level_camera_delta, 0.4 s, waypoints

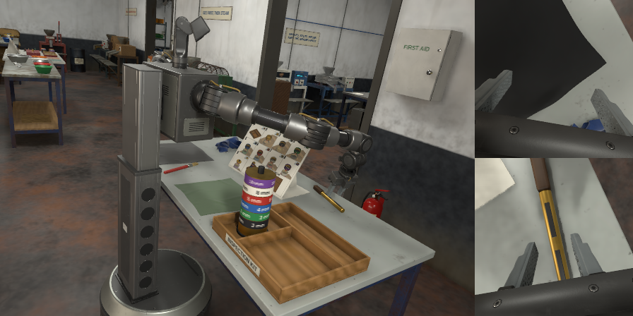R 506 598 1353, -9 93 37, 95 -2 30, 46. L -243 532 1914, 0 100 -1, 39 1 92, 110. Base. Camera 654, 4 34 94, 99 -12 0

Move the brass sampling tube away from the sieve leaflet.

R496499514490500499500 L500500500 B500500500
